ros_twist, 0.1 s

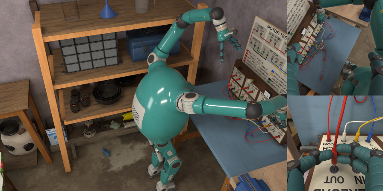R 566 -433 169, 22 -1 -98, 1 100 0, 5, tips 0 -12 130, 12 10 131, -12 10 131. L 283 -174 612, 26 -46 -85, -93 -34 -11, 126, tips 0 75 145, 12 -74 147, -12 -74 147. Base. Camera -621 -1097 1350, 29 70 -66, 92 -38 0

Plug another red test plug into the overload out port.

right_twist: {linear: {x: 0.022, y: 0.002, z: -0.002}, angular: {x: 0.03, y: 0.08, z: 0.09}}
right_gripper: {position: 0.000}
right_thumb: {thumb_x: 0.000, thumb_y: 0.000, thumb_z: 0.000}
right_index: {index_x: 0.000, index_y: 0.000, index_z: 0.000}
right_middle: {middle_x: 0.000, middle_y: 0.000, middle_z: 0.000}
left_twist: {linear: {x: 0.000, y: 0.000, z: 0.000}, angular: {x: 0.00, y: 0.00, z: 0.00}}
left_gripper: {position: 0.126}
left_thumb: {thumb_x: 0.000, thumb_y: 0.000, thumb_z: 0.000}
left_index: {index_x: 0.000, index_y: 0.000, index_z: 0.000}
left_middle: {middle_x: 0.000, middle_y: 0.000, middle_z: 0.000}
cmd_vel: {linear: {x: 0.000, y: 0.000}, angular: {z: 0.00}}
